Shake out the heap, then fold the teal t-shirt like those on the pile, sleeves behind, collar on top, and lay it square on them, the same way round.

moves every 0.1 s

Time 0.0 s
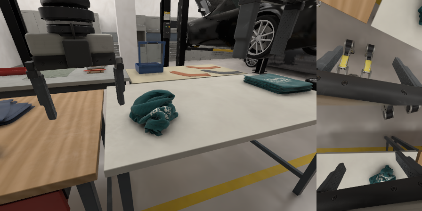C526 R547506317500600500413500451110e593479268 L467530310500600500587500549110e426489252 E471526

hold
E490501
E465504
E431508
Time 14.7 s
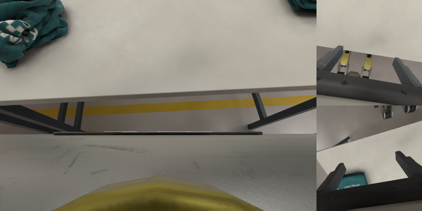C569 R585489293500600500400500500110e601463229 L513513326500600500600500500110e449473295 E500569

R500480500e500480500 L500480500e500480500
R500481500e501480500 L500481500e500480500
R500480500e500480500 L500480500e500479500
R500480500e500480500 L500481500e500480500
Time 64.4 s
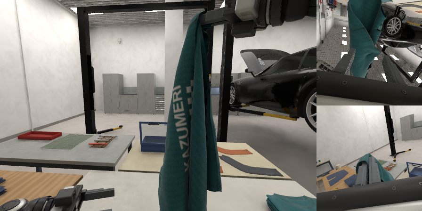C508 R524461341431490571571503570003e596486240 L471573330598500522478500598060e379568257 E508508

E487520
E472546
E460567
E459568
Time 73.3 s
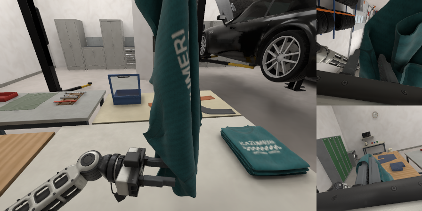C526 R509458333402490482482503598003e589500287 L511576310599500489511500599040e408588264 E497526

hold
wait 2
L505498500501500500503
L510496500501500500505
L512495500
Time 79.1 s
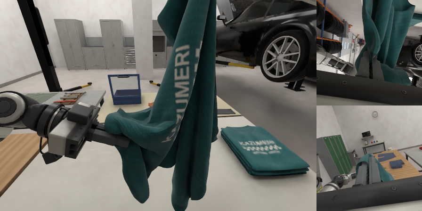C526 R521467333402489482482503598003e598504282 L483549310592539505498492600003e384557263 E497526

R512510500 L477475506502496512500
R512511501 L480476507502496512500
R512511501500500499500e507501492 L484476508503496511500
R512510500500501499500e507499493 L487476509503496511500
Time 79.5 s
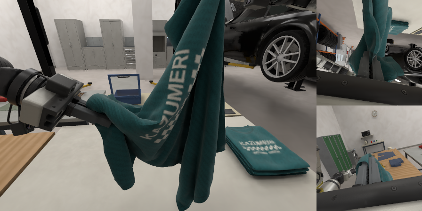C526 R526472333402490483483503598003e602505280 L475538313583554512493488599003e383547265 E497526

R511510500501503499500 L490476510503496512500
R511511502501504499500 L492475511503495512500
R512511502501505499500 L493475511503495511500
R511512501500505498500e511499487 L492476511503496511500
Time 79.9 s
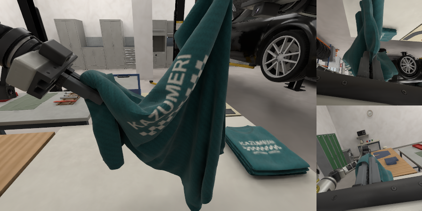C526 R531477334401492489489502599003e606507277 L471527318572567520490482598003e387537271 E497526

R511512501500505498500 L492476511503496511500
R511512502501505498500 L492475511503495512500
R511513502501505498500 L492475512503495512500
R511512502500505498500 L492475512503496511500
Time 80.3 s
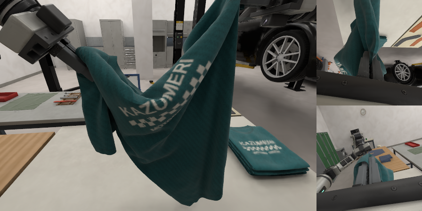C526 R536482335400495497497502600003e611508272 L468517323558577527487476596003e393526277 E497526

R511513502500505498500 L492475512503496511500
R511513501501505498500 L492475512503495512500
R512513502501505499500 L493475512503495512500e517468502
R512513502501505499500 L493475512503496511500e515464496
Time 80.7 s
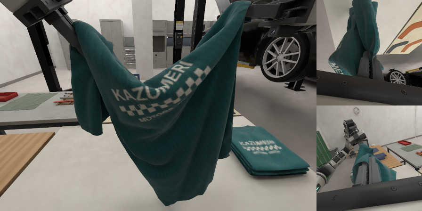C526 R541488336400497505505501600003e615510267 L464506328542585533486470594003e400513280 E497526

R511514502500506498500 L492475512503496511500e515463492
R510514501500506498500 L492474512504495512500e517463490
R511514502501505498500 L493474512504495512500e520465491
R510513502501505498500 L494476512503496511500e522470492
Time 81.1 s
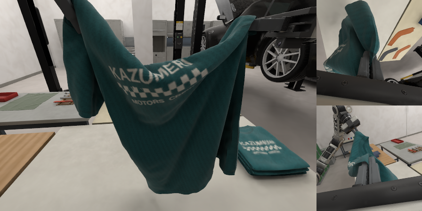C526 R546494337401500513513500599003e619514263 L461495333524589539485464592003e408497276 E497526

R506508502 L496485508
L498495502501499502500
R499500500 L498500500
hold
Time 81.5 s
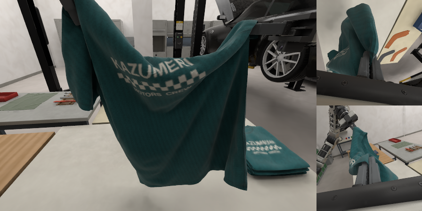C526 R546495337401500515515500599003e620515262 L460492335520589540485462592003e412492275 E497526

hold
hold
hold
hold
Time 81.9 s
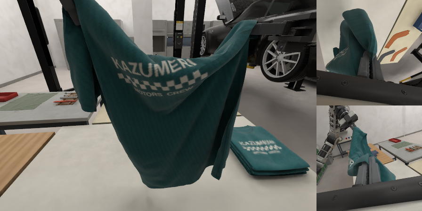C526 R546495337401500515515500599003e620515262 L460492334520589540485462592003e412492275 E497526

L500499500501500500500
hold
hold
L500500500
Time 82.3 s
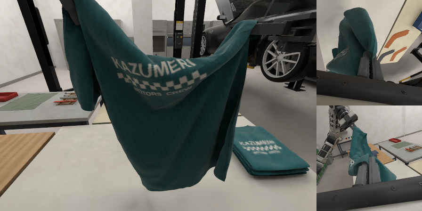C526 R546495337401500515515500599003e620515262 L460492335520589540486462591003e412493275 E497526

hold
hold
hold
hold
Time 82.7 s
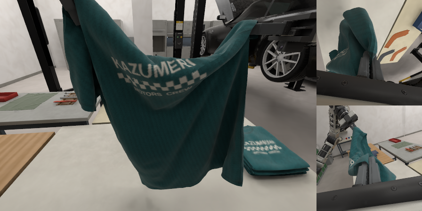C526 R546495337401500515515500599003e620515262 L460492335520589540485462591003e412493275 E497526

hold
hold
hold
R500503500500500500515 L506499501
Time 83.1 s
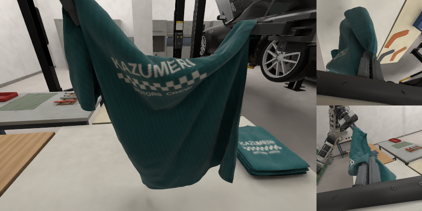C526 R546495337401500514514500599003e620515262 L460492335520589540485462591003e412493275 E497526

R500506500500500500533 L512498501
R501507500 L515497501
R501507499500500500511 L514496501
R501507499 L513496501
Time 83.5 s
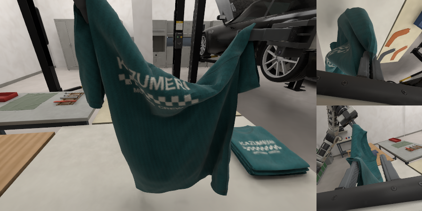C526 R546498336401500514514500599046e620516261 L466491335520589540486462591003e416491276 E497526

R503507500 L513497502
R508506500 L514498502
R514506499500500500504 L514497502
R519507499 L514497501
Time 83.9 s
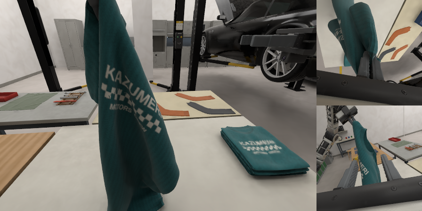C526 R551501336401500515515500599050e622517260 L472490336520589540485462591003e421490278 E497526

R520507499 L513497501
R513504500 L508498500
L503499500
R499500500500500500500
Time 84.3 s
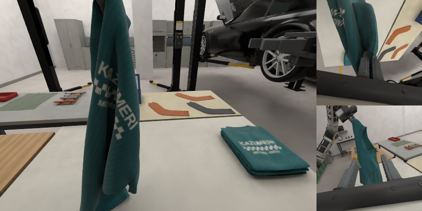C526 R555503336401500515515500599050e622519259 L475489336520589541486462591003e424489278 E497526

hold
hold
hold
hold
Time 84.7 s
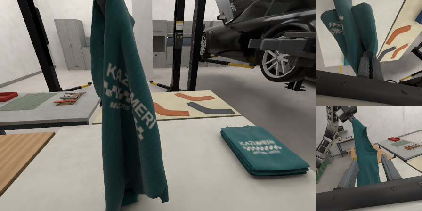C526 R555503336401500515515500599050e622519259 L475489336520589541486462591003e424489278 E497526

R502501500
R506502500500502499500
R512504500500504499500
R518506500501505499500
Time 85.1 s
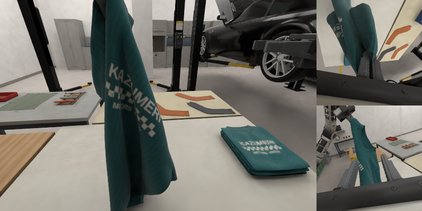C526 R559504336402501518518499598050e623520257 L475489336520589540486462591003e424489278 E497526

R524509500501506498500e506504486
R530512500501508498500e507505483
R534515499500509498500e508510480
R537520498500509498500e508514480
